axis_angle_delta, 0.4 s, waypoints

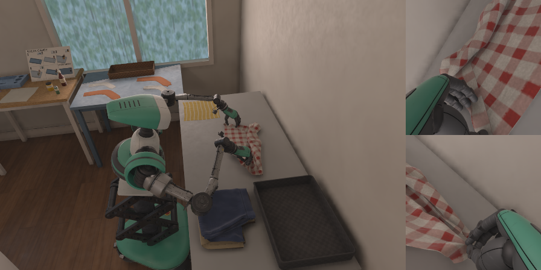R 596 -65 101, 13 2 -99, 99 10 13, 0, tips 16 48 120, 22 59 125, 4 56 125, -13 52 122, -28 55 109. L 625 392 17, 5 10 -99, -86 50 0, 46, tips 15 -16 124, 21 -78 125, 4 -77 125, -13 -78 121, -28 -80 109. Base. Camera 291 -1136 1173, 6 78 -62, 99 -13 -6

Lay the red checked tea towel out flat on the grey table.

right position: 0.0 0.0 0.0; rotation: -0.12 0.96 0.26 0.1; thumb: 0.2 1.7 -0.8; index: -0.2 -1.5 -0.6; middle: 0.0 -0.6 -0.3; ring: 0.0 0.0 0.0; little: 0.0 0.0 0.0
left position: 0.1 1.4 -0.1; rotation: 0.43 0.84 0.33 0.1; gripper: 4.6; thumb: 0.0 0.0 0.0; index: -0.1 0.1 0.0; middle: 0.0 -0.1 0.0; ring: 0.0 0.0 0.0; little: 0.0 0.0 0.0
base: 0.0 0.0 0.0
